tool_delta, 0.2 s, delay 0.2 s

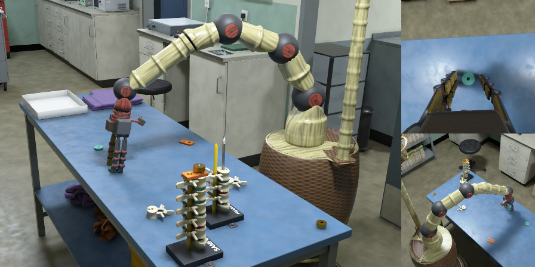R -301 724 1611, -17 98 -10, -50 0 86, 59. Base. Camera 749, 1 35 94, 100 -2 0

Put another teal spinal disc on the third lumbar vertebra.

R500500500500500500464 B500500500
